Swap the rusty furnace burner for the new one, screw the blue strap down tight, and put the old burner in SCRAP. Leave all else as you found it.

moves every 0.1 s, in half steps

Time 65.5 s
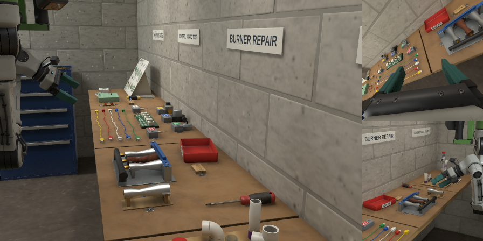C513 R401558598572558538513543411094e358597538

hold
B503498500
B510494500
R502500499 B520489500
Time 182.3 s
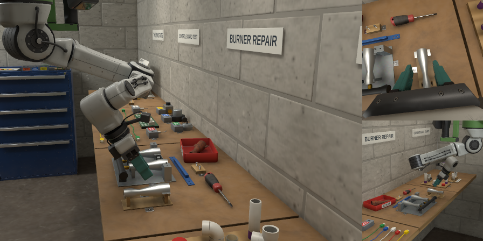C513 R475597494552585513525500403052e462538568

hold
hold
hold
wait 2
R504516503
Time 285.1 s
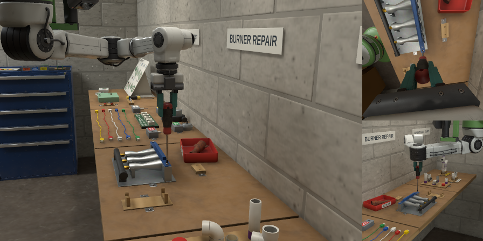C513 R488564534500600500597500524031e435516597

R498506501500624500500
R498506501500622500500
R498506501500622500500
R501506502500624500500
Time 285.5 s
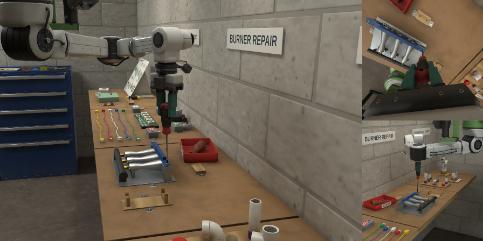C513 R488564535500600500573500432031e435516597

R501506502500624500500
R500506500500624500500e503510496
R500506500500616500500
R500506500500574500500
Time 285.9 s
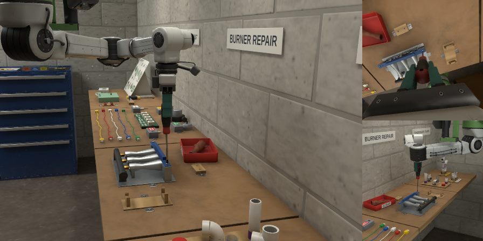C513 R488564535500600500499500400031e435517597

R500506500500530500500
hold
hold
R500500500
R500496500500494500500
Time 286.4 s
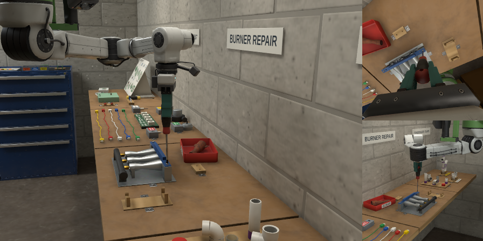C513 R488564535500600500494500400031e435516597

R499496498500452500500
R499496498502406499500
R499498498500384500500e500502500
R499498498500380500500e501486502
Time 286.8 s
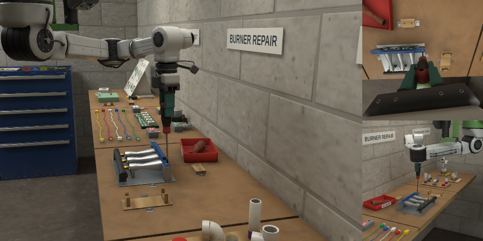C513 R488564535500600500538500407031e435518597

R499500498500378500500
R499500498500378500500e500502500
R500500500500380500500
R500498500500380500500e502494499
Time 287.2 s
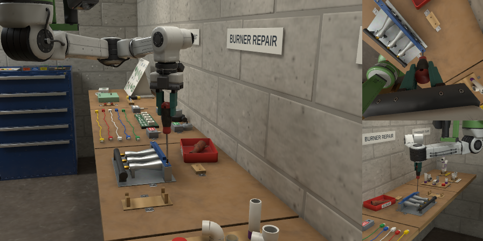C513 R488564535500600500598500481031e435517597

R501500497500378500500e501488502
R501498497500378500500
R502498499500378500500
R503498501500378500500e504508495
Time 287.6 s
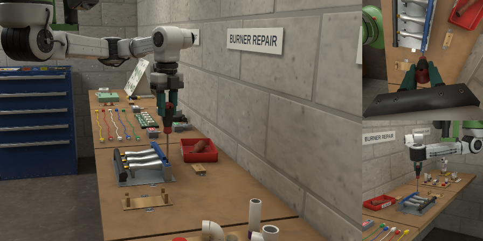C513 R488563534500600500576500565031e436517597

R500500500500378500500e502492499
R500500500500380500500e499486503
R500500500500380500500
R501498502500378500500
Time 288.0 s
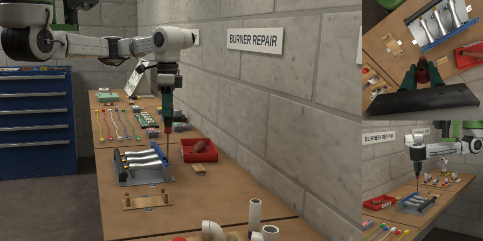C513 R489564534500600500498500600031e436516597

R501498502500378500500e501510497
R500500500500378500500e497490504
R500500500500378500500
R499498503500378500500e498500501
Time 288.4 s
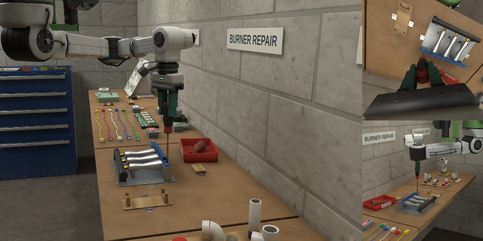C513 R489564534500600500421500561031e436516597

R499498503500380500500
R498500501500388500500e496504502
R499506498500428500500
R500508500500480500500
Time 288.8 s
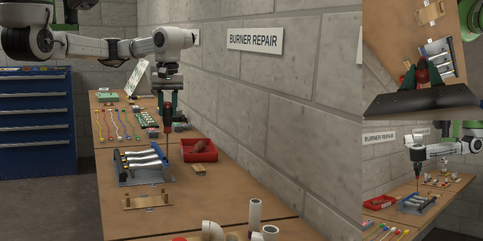C513 R489564535500600500400500495031e436517597

R500508500500544500500
R500508500500594500500
R499506498501618502500e503490501
R499506498501624502500
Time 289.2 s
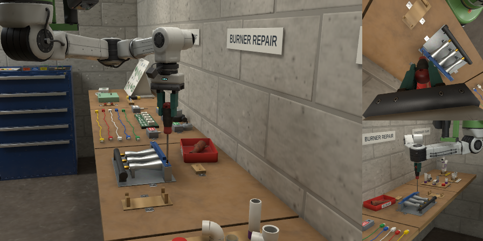C513 R489564535500600500410500543031e436517597

R499506498500624500500
R499506498500624500500
R499506498501624502500
R499506498501624502500
